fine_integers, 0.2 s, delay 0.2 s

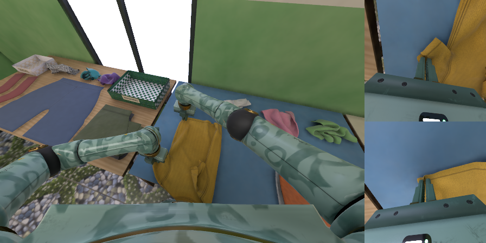R 572 -15 795, 7 -2 -100, -31 -95 -1, 6. L 324 119 796, 0 1 -100, -31 -95 0, 5. Base. Head 0 54. Camera 135 1 1370, 58 0 -81, 0 -100 0
57214,-1521,79469,30957,-4952,1135,563,32355,11889,79600,-30974,4935,74,453,0,0,0,8,9489

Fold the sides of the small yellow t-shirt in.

56998,-2130,78723,30871,-4933,1148,263,32290,11452,79436,-30988,4938,215,153,0,9,-2,2,9486
